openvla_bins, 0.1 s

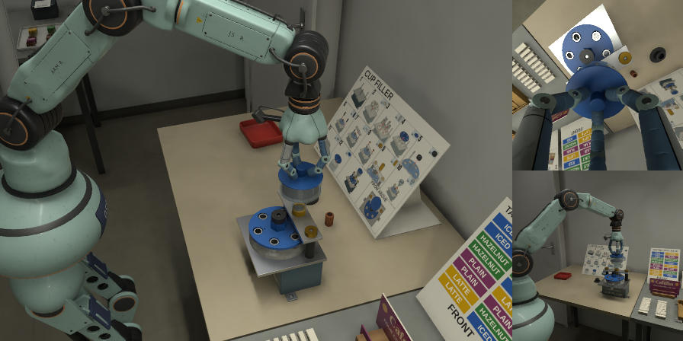R 93 -3 1027, 2 79 62, 72 -44 54, 26, tips 0 -22 146, 18 10 146, -18 11 146. Base. Camera 1727, -2 -78 -62

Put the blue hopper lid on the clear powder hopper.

127 125 126 128 128 128 47 128 128 128 128 128 128 128 128 128 128 128 128
